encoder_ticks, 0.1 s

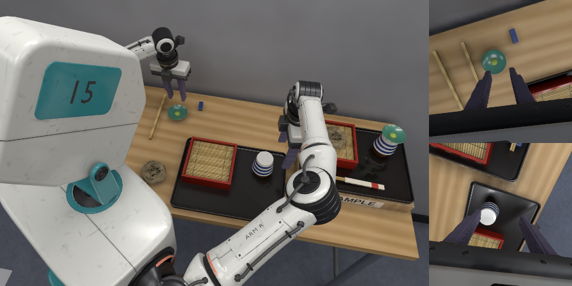R joints 112 16 -121 61 -59 80 -96, 583 -141 1017, 0 0 -100, -73 -68 0, 86. L joints 66 45 -53 83 70 -99 54, 554 312 947, 11 -5 -99, 42 -90 9, 40. Torso joints 386. Base. Camera -6 -346 1866, 44 37 -82, 68 -73 4
3323,2226,675,2744,1374,2963,959,86,2794,2563,1448,2992,2841,917,2665,40,386,0,0,2048

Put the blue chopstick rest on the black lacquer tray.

3327,2228,670,2742,1379,2967,953,86,2821,2472,1381,2881,2744,973,2735,40,387,0,0,2048
